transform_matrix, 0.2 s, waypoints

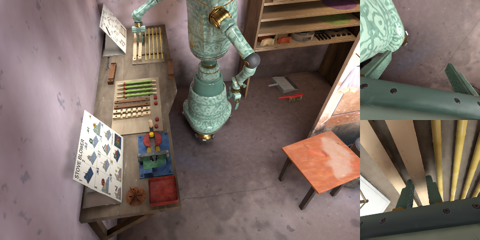R 432 -449 850, 10 29 -95, -95 30 -1, 25. L -22 361 636, 6 -4 -100, 8 100 -4, 110. Base. Camera 843 1576 2020, -23 -64 -73, -92 38 -4
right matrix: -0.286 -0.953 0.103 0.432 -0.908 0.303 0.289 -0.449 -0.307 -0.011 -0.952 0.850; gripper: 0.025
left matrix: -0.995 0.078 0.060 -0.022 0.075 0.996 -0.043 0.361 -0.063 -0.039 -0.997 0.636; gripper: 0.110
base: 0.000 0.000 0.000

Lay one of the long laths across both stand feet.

right matrix: -0.608 -0.773 0.182 0.479 -0.732 0.634 0.248 -0.349 -0.307 0.017 -0.951 0.884; gripper: 0.001
left matrix: -0.995 0.078 0.060 -0.022 0.075 0.996 -0.044 0.361 -0.063 -0.039 -0.997 0.636
